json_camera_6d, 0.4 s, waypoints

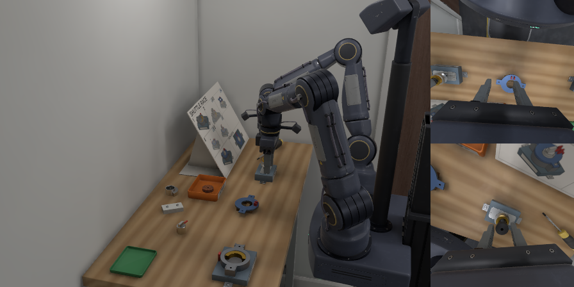R 198 26 1882, 1 92 39, -21 -38 90, 36. L 181 77 1667, 1 92 40, -27 39 -88, 48. Base. Camera 1737, 0 -92 -40
{"right": {"position": [0.198, 0.026, 1.882], "rotation": [-0.977, 0.093, -0.190, -0.211, -0.381, 0.900], "gripper": 0.036}, "left": {"position": [0.181, 0.077, 1.667], "rotation": [0.963, 0.103, -0.251, -0.271, 0.387, -0.881], "gripper": 0.048}, "base": [0.000, 0.000, 0.000]}

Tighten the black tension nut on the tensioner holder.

{"right": {"position": [0.196, 0.026, 1.882], "rotation": [-0.585, 0.328, -0.742, -0.811, -0.225, 0.540], "gripper": 0.036}, "left": {"position": [0.181, 0.077, 1.667], "rotation": [0.963, 0.103, -0.251, -0.271, 0.385, -0.882], "gripper": 0.048}, "base": [0.000, 0.000, 0.000]}
